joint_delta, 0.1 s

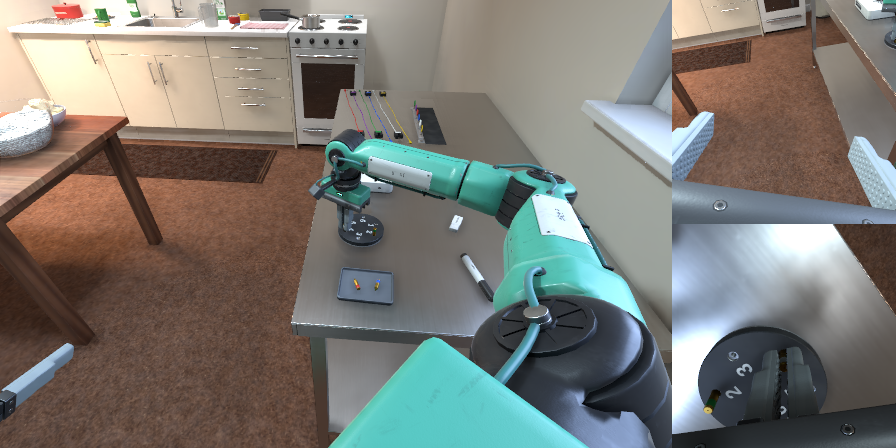R joints 51 69 -52 88 -104 90 -85, 568 -543 39, 0 -1 -100, 99 17 0, 6. L joints 30 23 -23 133 -132 74 -14, 535 53 233, 58 -72 -38, -82 -50 -29, 110. Torso joints 585. Camera 115 -62 586, 55 -54 -64, -70 -71 0

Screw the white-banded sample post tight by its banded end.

R490498515502493506779494
